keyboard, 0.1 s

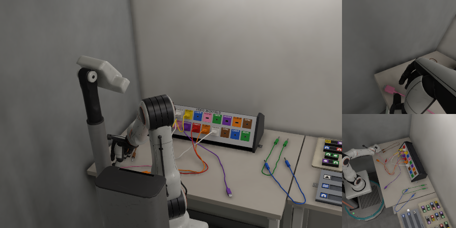R -345 1140 1565, -39 91 -10, -24 0 97, 17, tips 24 40 155, 25 94 156, 9 62 106, -14 57 94, -30 56 85. Base. Camera 1178, -3 50 87, 100 7 0

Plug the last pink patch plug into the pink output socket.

> a6 f4 w1 e1
